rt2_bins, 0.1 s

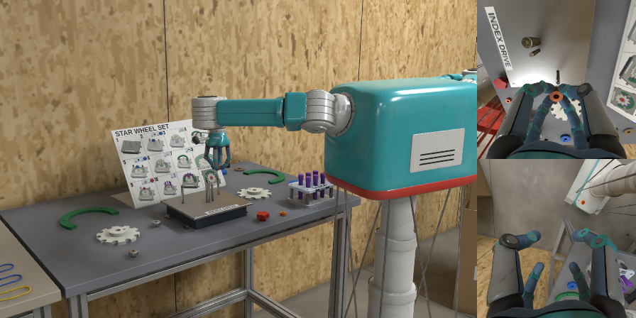R 331 -272 1043, 0 0 -100, 30 95 0, 66, tips 0 -40 123, 39 0 123, 0 39 123, -39 0 123. L 507 367 1006, -1 0 -100, 59 80 0, 13, tips 0 13 122, 13 0 122, 0 -14 122, -14 0 122. Base. Camera -1097 1068 1494, 87 -42 -25, -44 -90 0

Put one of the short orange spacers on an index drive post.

0 128 128 128 128 128 128 121 128 128 128 128 128 128 128 128 128 128 128 128 129 128 127 128 128 128 254 128 128 128 128 128 128 128 128 128 128 128 128 128 128 128
